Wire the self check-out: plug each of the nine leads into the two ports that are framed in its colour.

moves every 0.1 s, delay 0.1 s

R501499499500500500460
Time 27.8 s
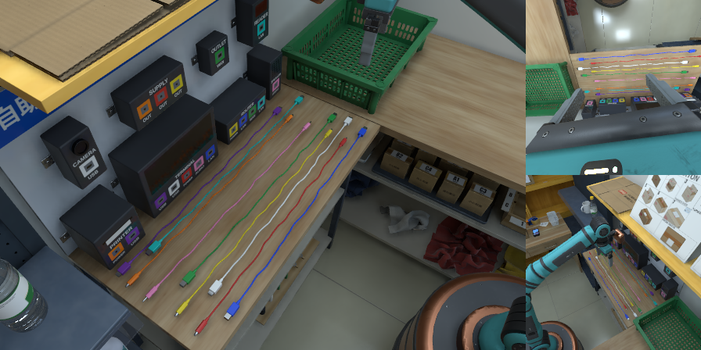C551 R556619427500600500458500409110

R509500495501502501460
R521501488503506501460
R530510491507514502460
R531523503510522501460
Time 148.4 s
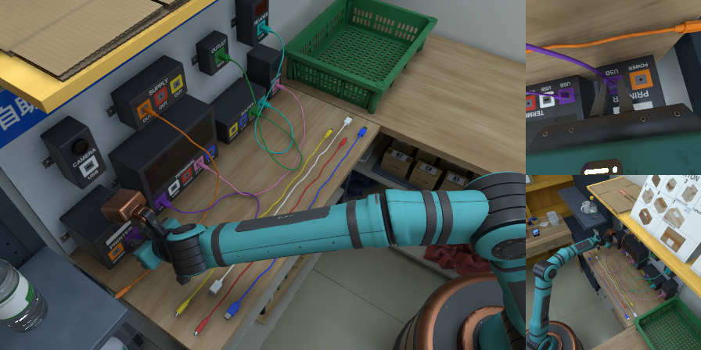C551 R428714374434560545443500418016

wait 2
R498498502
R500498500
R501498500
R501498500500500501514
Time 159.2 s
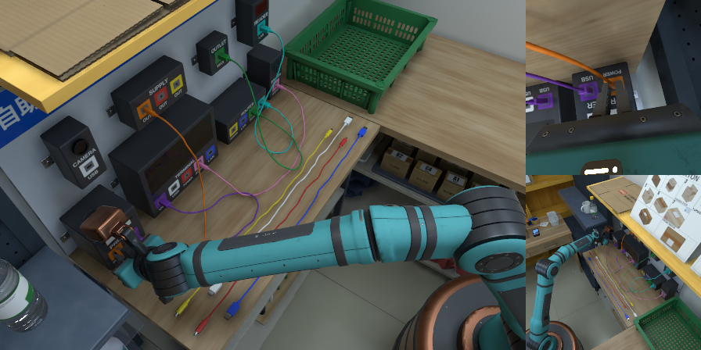C551 R420714364434560545444500417011

R498499503
R501498501
R502498500
R502498500501500502519
hold
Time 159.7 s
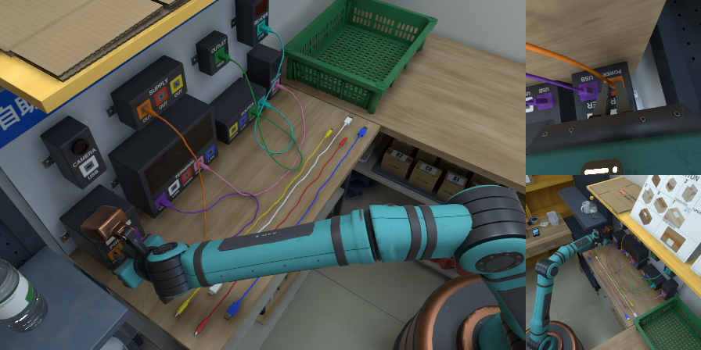C551 R420714364433559545444500417011

hold
hold
R502497499500500500500
R504493498
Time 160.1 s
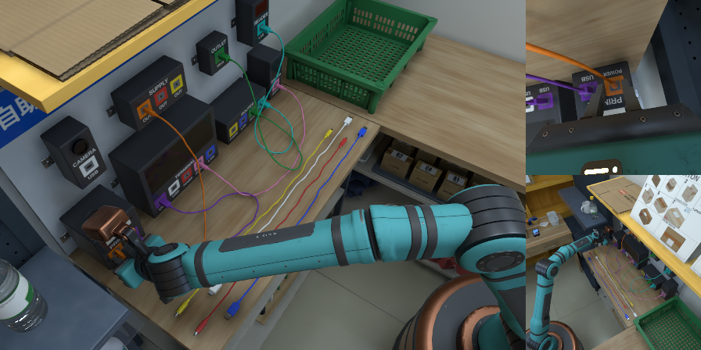C551 R420714364433559546444500417030

R508488495
R519482489
R531476481
R547469471500501500500
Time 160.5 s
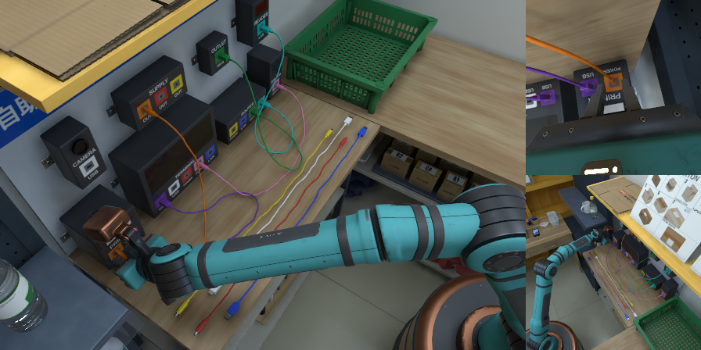C551 R422712363433559545444500417030

R559464465499503500495
R571461469498506500500
R578462479497509499500
R581468503497513499500
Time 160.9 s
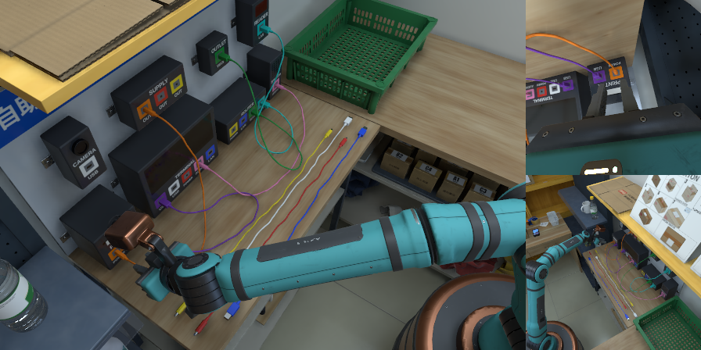C551 R440701352434559547441499419025

R580475526497516498500
R575484550498520498500
R569491566498523497500
R564496575498525497500
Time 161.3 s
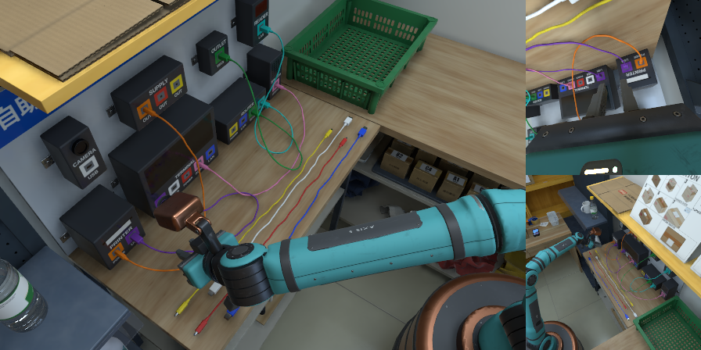C551 R464694359443561555429497430025

R561499579498527497500
R560499581499527498500
R561499582500528498500
R561499582500528498500
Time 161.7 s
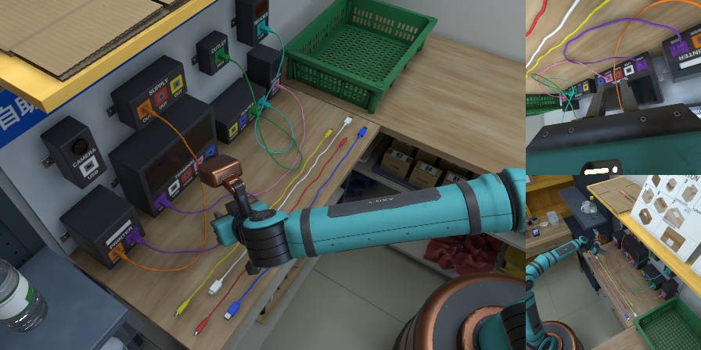C551 R482693382461563567413498451025

R561499581500529498500
R561499581500529499500
R561498580501529499500
R561498580502530499500
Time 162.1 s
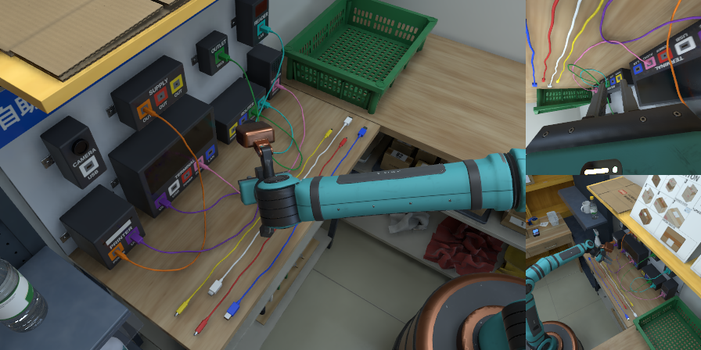C551 R500693406483564575402499479025

R561498579502530499500
R561499579502531499500
R561499578502531499500
R562498578503531499500
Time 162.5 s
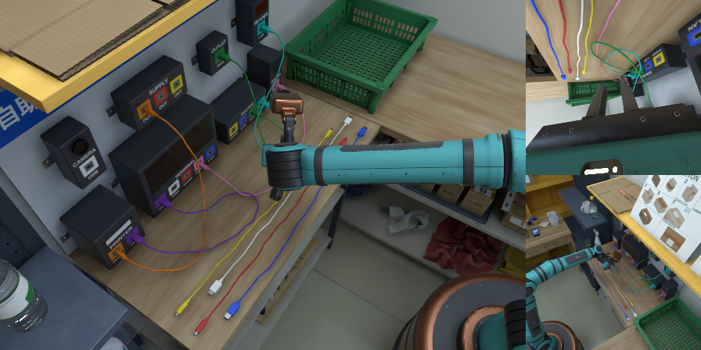C551 R519693430507563577400499510025

R562499578503531499500
R562501577504531499500
R560507575503530498500
R554521569503524498500
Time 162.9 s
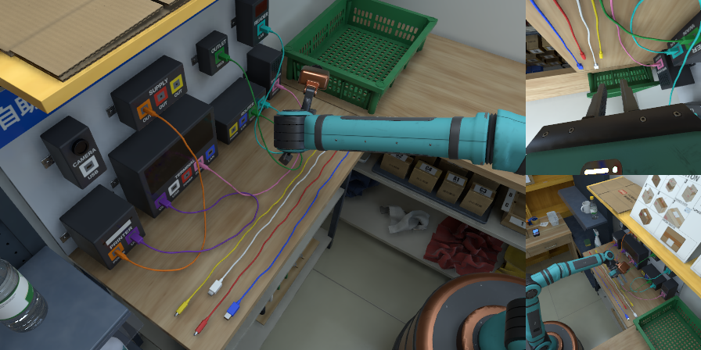C551 R537693453531561573409499540025

R546537561502516498500
R533545544
R520545526501504499500
R510534511
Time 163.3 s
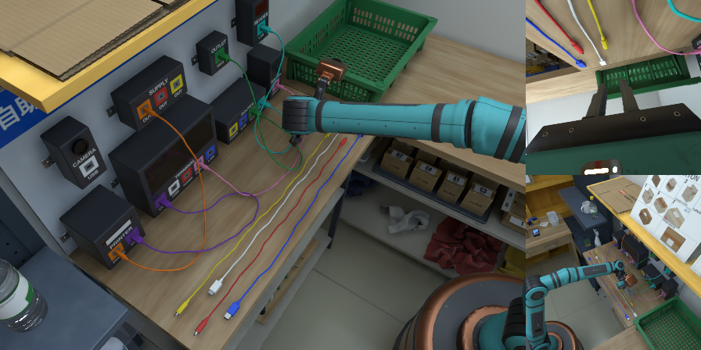C551 R550702469544559567417500555025

R504523504
hold
R500505500
hold
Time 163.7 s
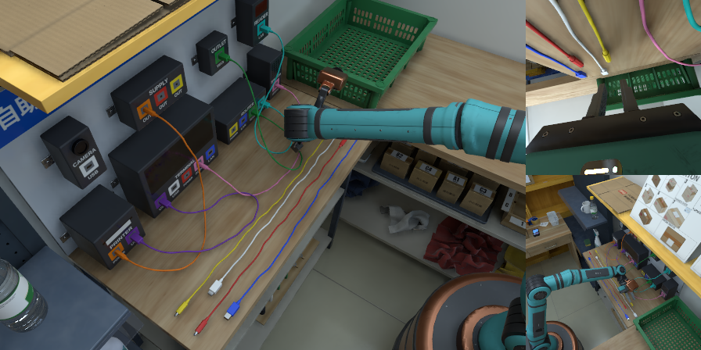C551 R552711472546559567418500557025

R500500499
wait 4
R500499498
hold
hold
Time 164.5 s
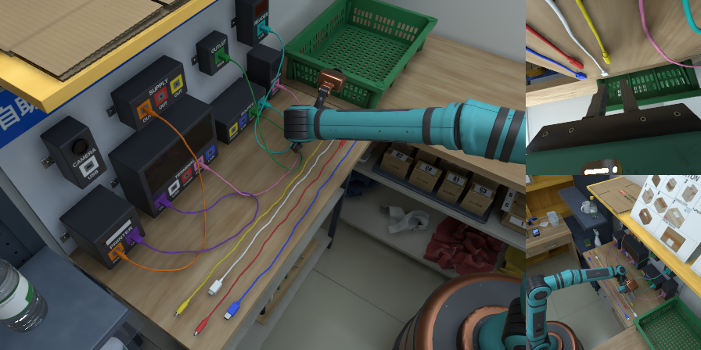C551 R552712472546559567418500557025

R500512498500501500496
R501524497
R500532497
R501530498500501500500
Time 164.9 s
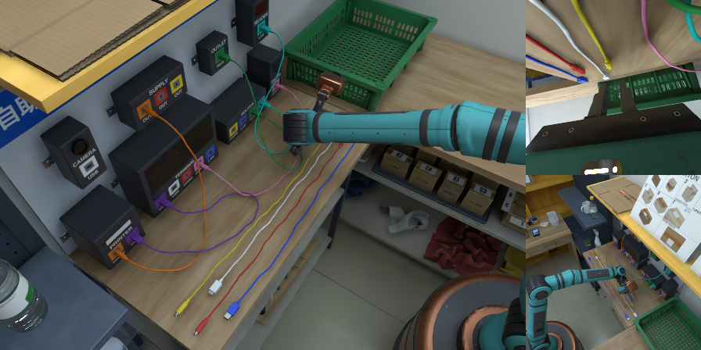C551 R552716472546559566418500557021

R501522499
R501515499
hold
R500504499500500500479
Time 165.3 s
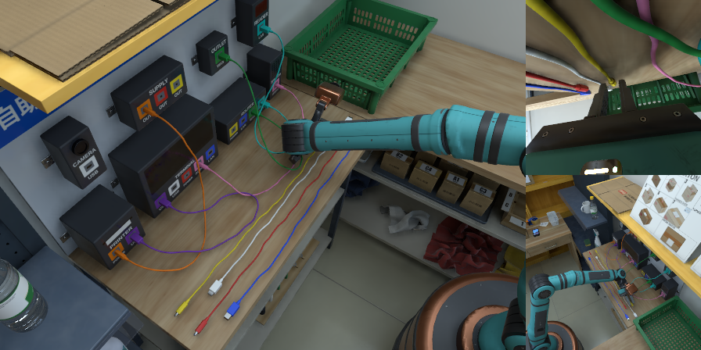C551 R552723472547559566418500558021

hold
hold
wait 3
R500484499
R500468499499498501500
